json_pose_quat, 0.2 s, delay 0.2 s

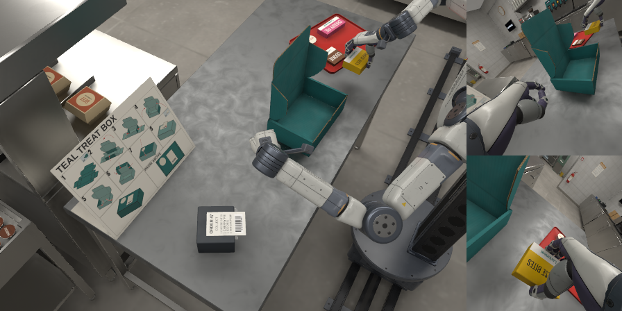R 462 -150 961, 0 0 -100, 100 -10 0, 70, tips 16 2 125, 21 87 125, 4 87 125, -12 86 122, -27 85 109. L 516 431 997, -1 -24 -97, -66 73 -17, 0, tips 33 -78 94, 29 -110 121, 6 -40 64, -10 -37 59, -22 -38 54. Base. Camera 226 1114 2010, 31 -49 -81, -85 -53 0
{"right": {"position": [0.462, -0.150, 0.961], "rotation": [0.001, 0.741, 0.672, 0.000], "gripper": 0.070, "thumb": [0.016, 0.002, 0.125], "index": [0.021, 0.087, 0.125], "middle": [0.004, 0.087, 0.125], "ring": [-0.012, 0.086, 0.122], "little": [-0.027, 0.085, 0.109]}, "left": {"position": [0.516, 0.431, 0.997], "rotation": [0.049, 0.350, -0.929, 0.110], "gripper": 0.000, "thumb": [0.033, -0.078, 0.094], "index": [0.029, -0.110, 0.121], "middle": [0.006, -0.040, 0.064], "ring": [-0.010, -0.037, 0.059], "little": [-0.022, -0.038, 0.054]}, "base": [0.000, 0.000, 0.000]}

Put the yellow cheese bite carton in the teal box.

{"right": {"position": [0.439, -0.020, 0.964], "rotation": [-0.003, 0.722, 0.691, 0.001], "gripper": 0.055, "thumb": [0.014, 0.016, 0.126], "index": [0.020, 0.080, 0.125], "middle": [0.004, 0.082, 0.125], "ring": [-0.012, 0.085, 0.122], "little": [-0.027, 0.084, 0.109]}, "left": {"rotation": [0.049, 0.350, -0.929, 0.111], "thumb": [0.033, -0.078, 0.095], "ring": [-0.010, -0.038, 0.059], "little": [-0.022, -0.038, 0.055]}}
